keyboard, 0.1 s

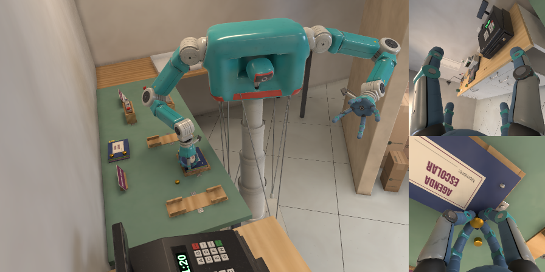R -149 923 1079, -1 100 0, 9 0 -100, 14, tips 0 -13 122, 13 0 122, 0 14 122, -14 0 122. L 490 610 904, -61 11 -78, -71 36 61, 126, tips 0 73 123, 73 0 123, 0 -73 123, -73 0 123. Base. Camera 964, -5 57 82, 100 8 0

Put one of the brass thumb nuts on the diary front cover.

R> a1 e12 x14 middle 0 0 -1
